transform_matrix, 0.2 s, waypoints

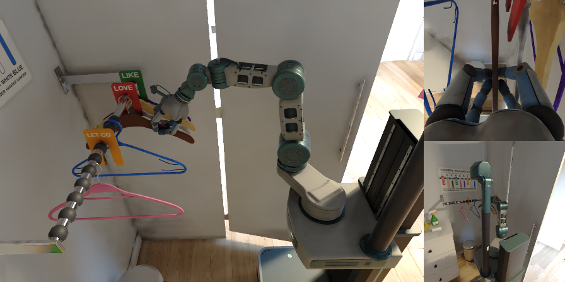R 637 -203 1149, 64 0 -77, -54 -71 -45, 15, tips 0 -15 156, 19 0 156, 0 20 156, -14 0 156. Base. Camera 370 631 1767, 7 -77 -64, -100 -3 -8
matrix: 0.544 -0.540 0.642 0.637 -0.706 -0.708 0.002 -0.203 0.454 -0.455 -0.766 1.149; gripper: 0.015; thumb: 0.000 -0.015 0.156; index: 0.019 0.000 0.156; middle: 0.000 0.020 0.156; ring: -0.014 0.000 0.156
base: 0.000 0.000 0.000

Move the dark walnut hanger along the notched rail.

matrix: 0.543 -0.538 0.645 0.634 -0.706 -0.708 0.004 -0.193 0.454 -0.457 -0.765 1.161; gripper: 0.000; thumb: 0.000 0.004 0.145; index: -0.010 0.000 0.137; middle: 0.000 -0.011 0.137; ring: 0.014 0.000 0.137
